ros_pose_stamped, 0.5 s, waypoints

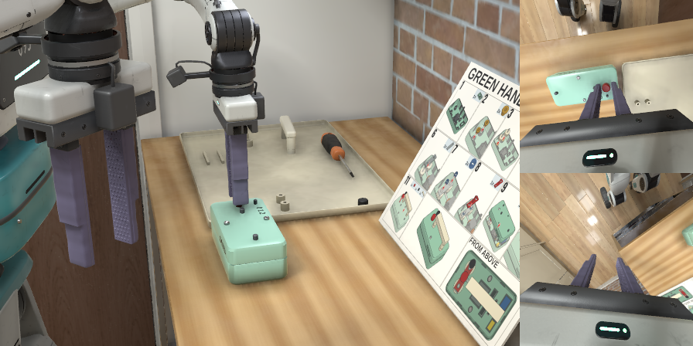R 323 -330 236, 0 0 -100, 52 85 0, 49. L 405 156 85, 0 0 -100, -27 96 0, 25. Base. Camera 529 -1031 574, -7 93 -36, 100 6 -3
right_pose: {position: {x: 0.3227, y: -0.3301, z: 0.2362}, orientation: {x: 0.271, y: 0.963, z: -0.002, w: 0.000}}
right_gripper: {position: 0.0488}
left_pose: {position: {x: 0.4052, y: 0.1563, z: 0.0846}, orientation: {x: -0.135, y: 0.991, z: -0.001, w: 0.001}}
left_gripper: {position: 0.0248}
base: {forward: 0.0000, left: 0.0000, turn_left: 0.000}

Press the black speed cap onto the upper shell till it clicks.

right_pose: {position: {x: 0.3226, y: -0.3301, z: 0.2360}, orientation: {x: 0.271, y: 0.962, z: 0.001, w: 0.002}}
left_pose: {position: {x: 0.4792, y: 0.2108, z: 0.1146}, orientation: {x: -0.414, y: 0.910, z: -0.002, w: 0.000}}
